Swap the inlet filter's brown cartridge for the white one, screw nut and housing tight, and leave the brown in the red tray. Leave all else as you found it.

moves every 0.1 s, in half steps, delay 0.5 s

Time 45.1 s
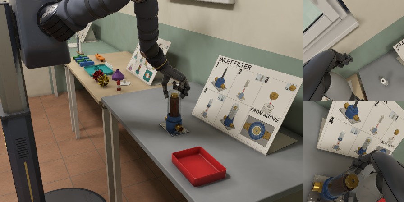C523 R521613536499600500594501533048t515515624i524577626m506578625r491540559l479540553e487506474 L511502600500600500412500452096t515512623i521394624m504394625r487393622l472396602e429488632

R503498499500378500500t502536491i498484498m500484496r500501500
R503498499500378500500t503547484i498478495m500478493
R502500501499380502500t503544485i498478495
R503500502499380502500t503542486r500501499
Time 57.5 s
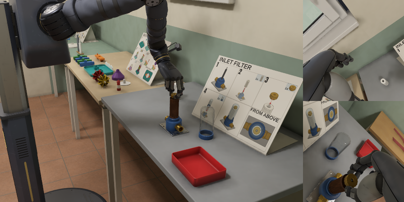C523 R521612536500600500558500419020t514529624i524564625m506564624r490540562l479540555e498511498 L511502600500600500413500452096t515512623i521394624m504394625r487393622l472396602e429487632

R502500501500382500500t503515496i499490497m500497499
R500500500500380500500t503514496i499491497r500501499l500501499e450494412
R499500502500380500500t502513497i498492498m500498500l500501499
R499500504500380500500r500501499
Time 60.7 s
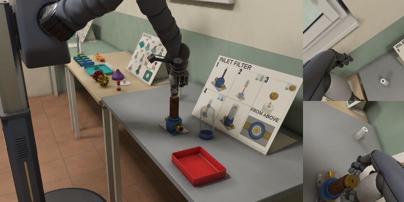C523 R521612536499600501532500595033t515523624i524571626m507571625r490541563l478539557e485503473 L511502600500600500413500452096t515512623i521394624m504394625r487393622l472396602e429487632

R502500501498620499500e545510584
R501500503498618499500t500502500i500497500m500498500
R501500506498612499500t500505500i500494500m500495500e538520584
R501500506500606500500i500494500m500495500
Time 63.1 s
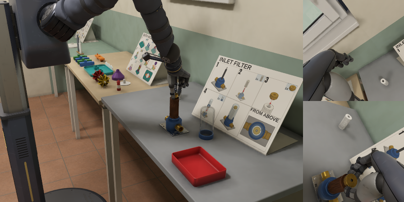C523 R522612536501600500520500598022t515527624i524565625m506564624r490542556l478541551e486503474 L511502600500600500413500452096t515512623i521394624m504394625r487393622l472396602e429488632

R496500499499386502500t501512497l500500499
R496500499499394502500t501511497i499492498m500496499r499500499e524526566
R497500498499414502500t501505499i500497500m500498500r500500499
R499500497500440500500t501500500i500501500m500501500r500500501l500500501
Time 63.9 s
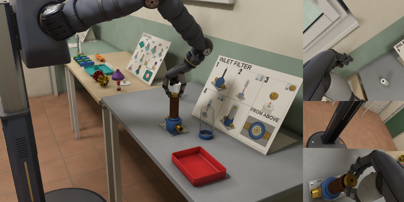C523 R522612536500600500401500513021t514528624i524565626m506563625r490543556l478542551e499514500 L511503601500600500413500452096t515512623i521394624m504394625r487393622l472396602e429488632

hold
Rt500499500i500501500m500502500r500498503l501498502
R500498500500512500500r500498504l500499503
R500500500500530500500r500497504l501498505
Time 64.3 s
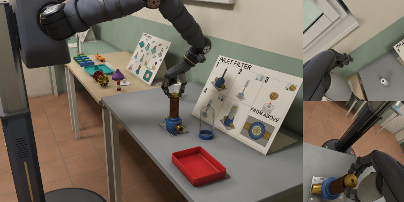C523 R521612536500600500400500498027t514525624i524569626m506567625r490543557l478542552e500513504 L511502600500600500412500452096t515512623i521394624m504394625r487393622l472396602e429487632

R500500500500558500500m500501500r500499506l500500503e493508445
R498500499500584500500l500500503
R499498497500602500500l500500502
R500498500500612500500
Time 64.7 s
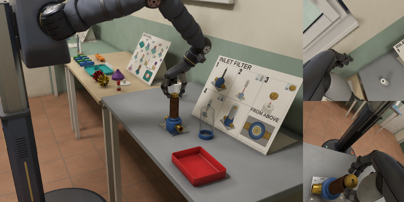C523 R521612536500600500400500501032t515523624i524571626m506570625r490541559l478540553e500513503 L511502600500600500412500452096t515512623i521394624m504394625r487393622l472396602e430487632

R500498500501618498500r500500501l501500501
R499498502501620498500l501500501
R497498501502620501500
R499500502502620501500
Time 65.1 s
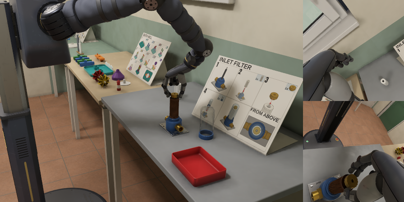C523 R521612536500600499416500554032t515523624i524571626m506571625r490540565l478540558e497513490 L511503600500600500413500452096t515512623i521394624m504394625r487393622l472396602e430487632

R502500501501618498500l500499501
R502500501499618497500
R500500500498620499500
R501500498498620499500
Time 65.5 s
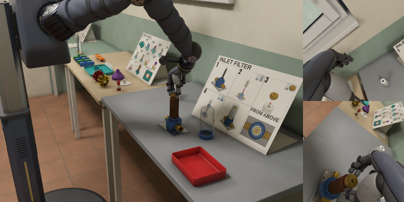C523 R521612536499600500488500599032t515523624i524571626m506571625r490540566l479540559e488508474 L511502600500600500413500452096t515512623i521394624m504394625r487393622l472396602e429487632

R501500498498618499500
R503500499498618499500e537506567
R502500501498618499500
R502500504498618499500t500501500i500497499m500499500e545534570
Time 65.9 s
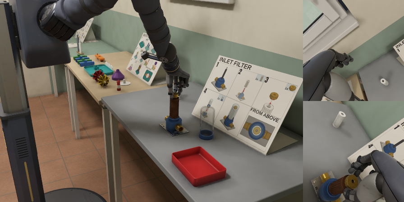C523 R521612536499600501569500572032t515523624i524571626m506571625r490540566l479539560e484501473 L511502600500600500413500452096t515512623i521394624m504394625r487393622l472396602e430487632

R501500506499614502500t500505500i500494499m500496500
R501502503499606502500i500494500
R501500503500584500500t500504500m500496500
R501500503500560500500i499500500m500499500
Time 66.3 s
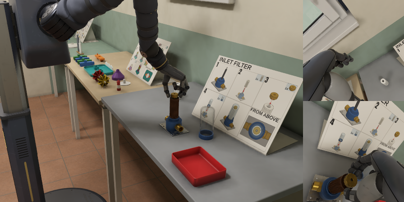C523 R521612535500600501600500493032t515523624i524571626m506571625r490540566l478539560e490502485 L511502600500600500412500452096t515512623i521394624m504394625r487393622l472396602e429488632

R501500503500522500500t503522493i498491497m500491497r500501498l500501498
R500500500500482500500t506538483i497482493m499484492r500500497l501500497
R502500501500444500500t506539481i498481492m499483492r500500497l501501497
R503498499500416500500t506536484i498480493m499484493r500500497l501501497
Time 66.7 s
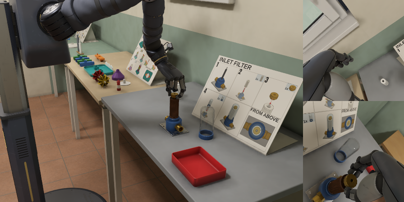C523 R521612535500600500568500426025t514526624i524566626m506567625r490540566l478539560e497508497 L511503600500600500413500452096t515512623i521394624m504394625r487393622l472396602e429487632

R503498499500396500500t505533486i498481494m500486495r500500497
R504498501501386498500t504530487i498484495m500488495r500500497l500500498
R503498502501380498500t503526490i498487496m500491496r500500497l500500498
R501498503500380500500t503519494i499491497m500494498l500500498
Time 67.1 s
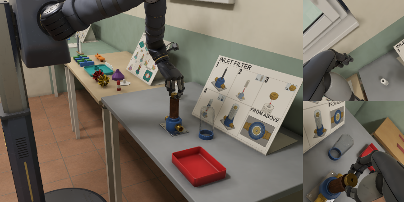C523 R521612536500600500572500431019t514530624i523565625m506563624r490540563l479539557e497508496 L511502600500600500413500452096t515512623i521394624m504394625r487393622l472396602e429487632

R501500503500380500500t502514496i499493498m500497499r500501497l500501498e458484444
R499500504501380498500t501510498i500495499m500498500l500501498
R499498504501380498500t501509498m500499500l500501498
R499500504500380500500t501511497i499494498m500498499r500501499
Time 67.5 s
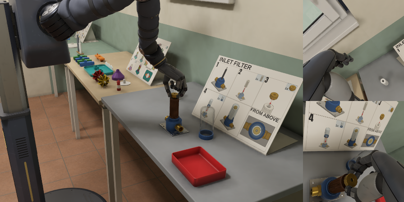C523 R521612535500600500600500504020t514529624i523565625m506563624r490540560l479540554e489507478 L511502600500600500412500452096t515512623i521394624m504394625r487393622l472396602e430487632

R498500503501380503500
R498500503501380503500t501512497r499501499e533520541
R496500502501380503500t502516495i499492498m500496498r499501499
R496498502499380502500t502523493i499489497m500492497r499502499
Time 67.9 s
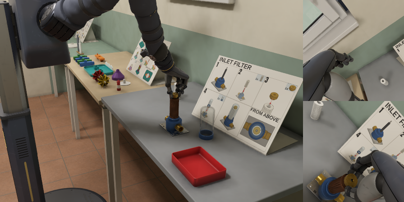C523 R522612535501600500560500580022t514528624i524565625m506564625r490541557l478541552e483502471 L511502600500600500413500452096t515512623i521394624m504394625r487393622l472396602e430488632

R496500502499380502500t502525491i499486496m500491496
R494500501499382502500
R494498501501386503500t502523492i498486496e531530570
R496498499501394503500t503520493i498488496m500492497e524530559
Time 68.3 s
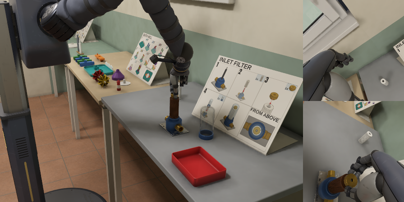C523 R522612536501600500476500597021t515529624i523566625m506564624r490542556l478541551e490505480 L511502600500600500413500452096t515512623i521394624m504394625r487393622l472396602e429488632

R497500498499416502500t501509498i499495499m500496499
R497500498500442500500t501500500i500501500m500501500
R497498498500480500500t500499500i500502500m500502500
R498500499500516500500t500498500i500503500m500503500
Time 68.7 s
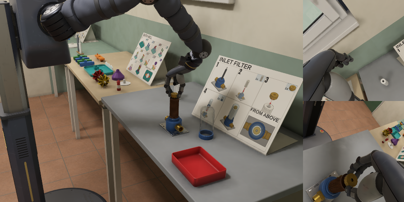C523 R522612536500600500410500545020t514529624i524565625m506564624r489543556l478542551e498511496 L511503601500600500413500452096t515512623i521394624m504394625r487393622l472396602e429487632

R499500497500554500500t500497500i500504500m500504500
R499500497500584500500m500503500
R498498499500604500500t501499499
R497498501500614500500t501499500m500501500r500499502l500499502
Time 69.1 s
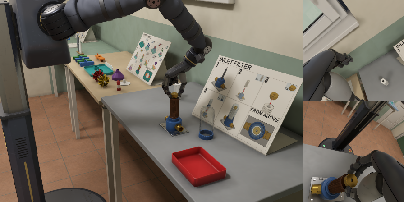C523 R522611536500600500400500503024t514527624i524566625m506565624r489543556l478542551e500514503 L511502601500600500413500452096t515512623i521394624m504394625r487393622l472396602e429488632

R499498502501618498500t501499500m500501501r500498506l501497503
R500498500501620498500m500502501r500499504l501498505
R500498500500620500500r500499506
R499498502502620501500r500499505l500500502
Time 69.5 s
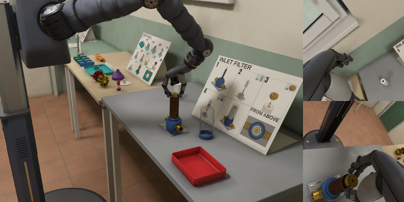C523 R521612535500600500416500554030t514524624i524570625m506569624r489543556l478542551e497512492 L511503600500600500412500452096t515512623i521394624m504394625r487393622l472396602e429488632

R501500503501618498500r500498503l500500502
R502500501499618497500r500500502
R503500499498620499500r500500501l501500502
R501500498498620499500e510502514
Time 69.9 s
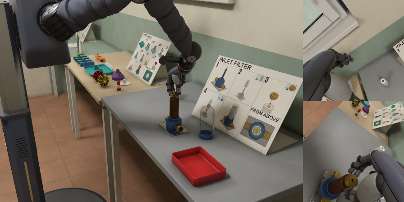C523 R521612536499600499488500599032t515523624i524570625m506570625r490541561l479539556e488506476 L511502600500600500413500452096t515512623i521394624m504394625r487393622l472396602e429488632

R501500498498618499500r500500501l501500502e526510534
R502500501498618499500e539510561
R502500501498620499500l500500501
R502500504498618499500t500501500i499499500m500498500
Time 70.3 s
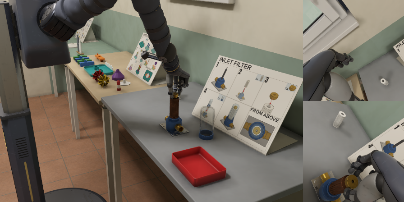C523 R521611536499600501569500572032t515523624i524570625m506571625r490540565l478539558e484502472 L511502600500600500413500452096t515512623i521394624m504394625r487393622l472396602e429488632

R501500506498612499500t500504500i499495500m500495500e540530574
R501500506500606500500m500495500
R501502503500586500500t500504500i500495500m500495500
R501500503500560500500t501502500i500499500m500499500
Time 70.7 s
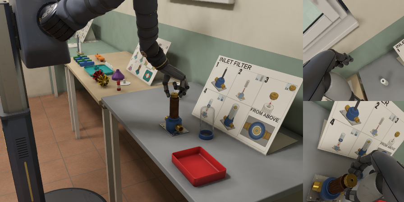C523 R521612535500600501600500493032t515523624i524570625m506571625r490540566l479539559e490504483 L511502600500600500413500452096t515512623i521394624m504394625r487393622l472396602e429488632

R501500503500532500500t503520494i499491497m499491496r500500498l500500499
R501500503500512500500t505536485i498483494m499484492r500500497l501500497
Rt506537483i498482493m499483491
Rt506534486i497482494m499484493r500500497l501501497
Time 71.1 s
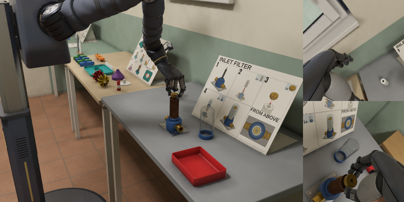C523 R521612535500600500567500426024t514526624i523566625m506566625r490540566l479539559e497509496 L511502600500600500413500452096t515512623i521394624m504394625r487393622l472396602e429487632

Rt506530488i497483494m500485494r500500497l501501497
R503498499500488500500t505527490i498486496m500487495
R501498498500470500500t505523492i499488496m500490496r500500497l500500498
R502498501500442500500t503518494i499491497m500492497l500500498
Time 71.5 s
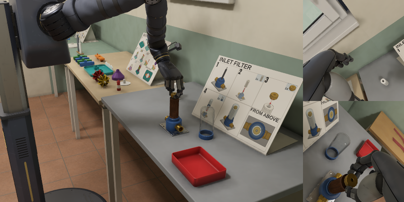C523 R521612536500600500556500417019t513530623i524565625m506564624r490540564l479539557e498510499 L511502600500600500413500452096t515512623i521394624m504394625r487393622l472396602e429487632

R504500501500416500500t502514496i498493498m500495498r500501497l500500498
R503498502500396500500t501511498i499494499m500496499r500501497l500501498
R502498501500386500500m500497499
R501500503500380500500t501512497r500501498e454496398
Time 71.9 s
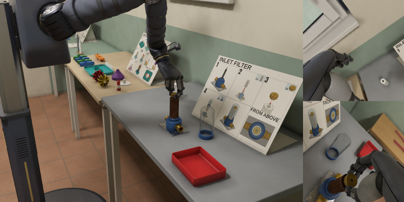C523 R521612536500600500563500423020t515529624i524565625m506563624r490540561l479540554e497509498 L511502600500600500413500452096t515512623i521394624m504394625r487393622l472396602e429487632

R501500503502380501500t501510497i499495498l500501499e450492412
R501500503501380498500t501508498i499496499m500498499r500501499e458482444
R498500503501380498500r500501499
R498500503500380500500t501513497i499494499m500497499r500501500
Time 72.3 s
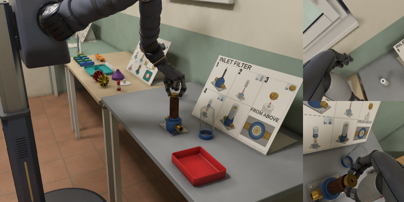C523 R521611535500600500598500482021t514527624i524565625m506563625r490541557l478541552e492507483 L511502600500600500412500452096t515512623i521394624m504394625r487393622l472396602e429487632

R498500503502380501500t501518495i499491497m500494498
R498500503501380503500t501517495
R496500502499380502500t501517495m500494498
R496500502499380502500
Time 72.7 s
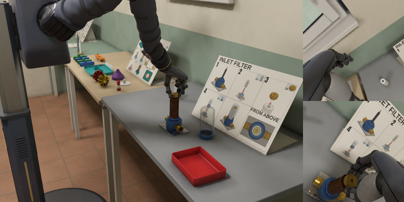C523 R522612535501600500576500565022t515527624i523565625m506563625r490542556l478542551e484503471 L511502600500600500413500452096t515512623i521394624m504394625r487393622l472396602e429487632

R496500502501382503500i499490498
R496500499501382503500
R496500499501382503500
R496500499499386502500t501515496i498491497e531534566
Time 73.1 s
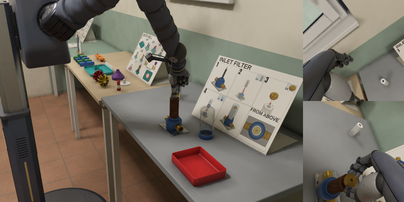C523 R522611536501600499498501600021t515528624i524565625m506563625r490543556l478542551e488503478 L511502600500600500413500452096t515512623i521394624m504394625r487393622l472396602e429487632

R496500499499394502500t501512497i499493498m500495498e522530555
R497500498500416500500t500506499i499497499m500498499
R498500499500440500500t500500499i501500500m500501500
R498500499500478500500t500499500i500502500m500502500
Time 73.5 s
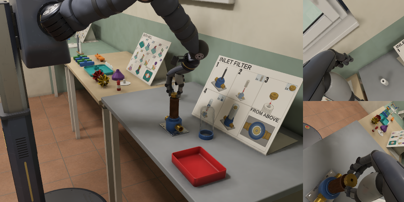C523 R522611536500600500422500562021t514528624i524565626m506563625r490543556l478542551e496509492 L511502600500600500413500452096t515512623i521394624m504394625r487393622l472396602e429487632

R498500499500518500500t500498500i500503500m500503500
R499500497500556500500t500497500i500504500m500504500
R499500497500584500500t501496500i500505500m500505500r500498502l500499501
R498498499500602500500r500499504l501498505
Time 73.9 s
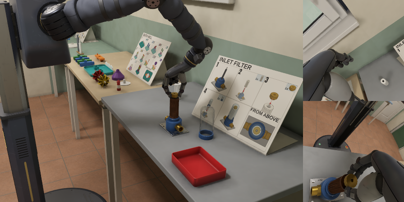C523 R521611536500600500400500504022t514527624i524565626m506564625r490543556l478542551e499513502 L511503601500600500413500452096t515512623i521394624m504394625r487393622l472396602e429488632

R500498500500614500500t501499500l500499504
R500498500500618500500m500501500r500499506l501498504
R499498502501620498500l500499504
R499498502501620498500i500499500r500499505l501499504
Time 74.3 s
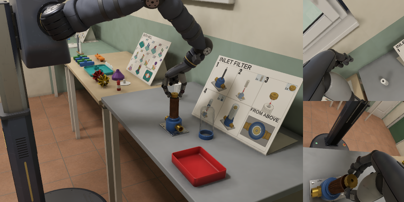C523 R521612536500600500407500537030t514523624i524569626m506568625r490542557l478541551e498513496 L511503600500600500412500452096t515512623i521394624m504394625r487393622l472396602e429488632

R499498502503620499500r500500502
R500498500501618498500r500500502
R500500500500618500500
R502500501500620500500
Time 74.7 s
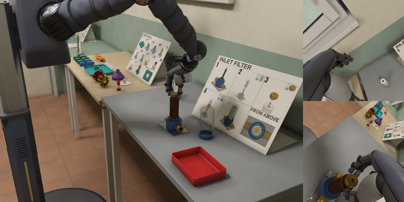C523 R522612536500600499467501594034t515522624i524571626m506570625r490540563l479539556e490508479 L511502600500600500412500452096t515512623i521394624m504394625r487393622l472396602e429488632

R503500499498620499500e511498519
R501500498498618499500e528502545
R502500501498618499500
R503500502498618499500
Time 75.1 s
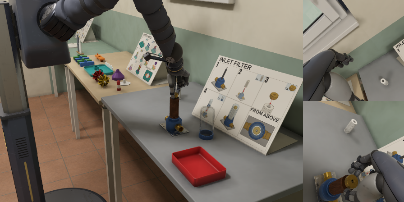C523 R521611536499600501551500586033t515522624i524570626m506571625r490540566l479539559e484502472 L511502600500600500413500452096t515512623i521394624m504394625r487393622l472396602e429488632

R502500504497618501500t500501500i500498500m500499500e544526579
R501500503497614501500t500505500i500494500m500496500
R501502503500606500500
R501500506500584500500t500504500m500496500
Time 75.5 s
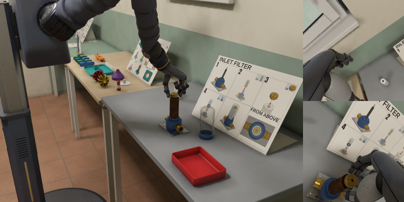C523 R521611535500600501599500515033t515522624i524570626m506571625r490540566l479539559e488502479 L511502600500600500413500452096t515512623i521394624m504394625r487393622l472396602e429487632

R499500504500560500500t500501500m500499500
R501500503500522500500t503521494i498489497m500491497r500500498l500501499
R502500501500482500500t505537485i497481493m499484493r500500497l500500498
R501500498500444500500t506540481i497478491m499482491l501500497
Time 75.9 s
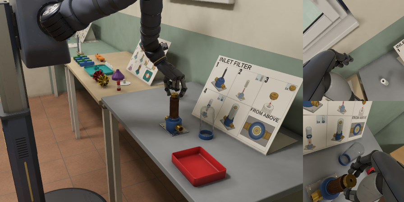C523 R521611535500600500577500437026t515525624i524566626m506568625r490540566l479539559e496507495 L511502600500600500413500452096t515512623i521394624m504394625r487393622l472396602e429487632

R503500499500416500500t505535485i497479492m500485493r500500497l501500497
R502498501500398500500t504530488i497483494m500488495r500500497
R502498501500386500500t504527490i497485495m500490496l500500498
R502498501500382500500t503521493i498488496m500493497r499500497l500500498
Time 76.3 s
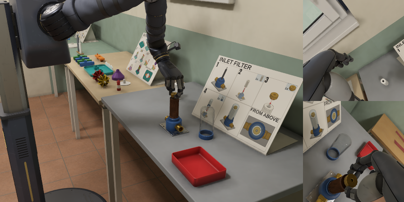C523 R521611536500600500564500423020t514528624i524564625m506564624r490540565l479539558e497508498 L511502600500600500413500452096t515512623i521394624m504394625r487393622l472396602e429487632

R501498503501380498500t503515496i499490498m500496499l500500498e451492413
R501498503501380498500t502511497i499493498m500498499r500501497l500501498
R499498504500380500500t502508498i499494499m500499500l500501498
R499500504500380500500t501506499i499495499m501500500r500501498
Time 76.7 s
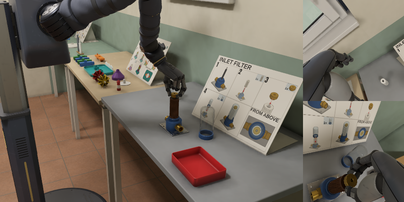C523 R521611535499600500598501483020t514529624i524564625m506563624r491540561l479539555e492506484 L511502600500600500412500452096t515512623i521394624m504394625r487393622l472396602e429487632

R498498503502380501500i499494499m500499500r499501499l500501499
R496500502502380501500t500510498i499493498e522508529
R496500502501380503500r500501499l500501500
R497500501499380502500t500508498i499494498r500502499l500501500
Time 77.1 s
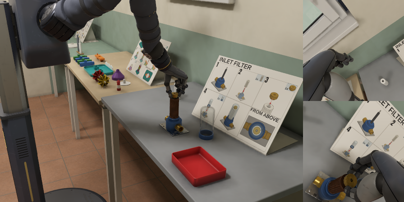C523 R522611535500600500576500565021t515528624i524565626m506564624r490541558l479540552e483503471 L511502600500600500412500452096t515512623i521394624m504394625r487393622l472396602e430488632

R497500501499382502500i499495498
R497500501499382502500i499494498r500501500
R497498501501380503500t501509498i499493498m500498499
R497498501501386503500t502513497i498491498m500495499e532534568
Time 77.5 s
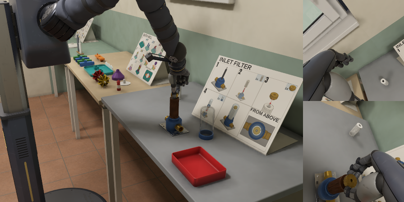C523 R522611536501600500498500600022t515527624i524564626m506564625r490542557l478541551e487503477 L511502600500600500413500452096t515512623i521394624m504394625r487393622l472396602e429487632

R497498501499394502500t502515496i498490497m500494498e522528557
R498496499500416500500r500500499
R498492499500442500500t502514496e508510524
R498492499500468500500t502512497i499491498m500496499l500500499e504508505
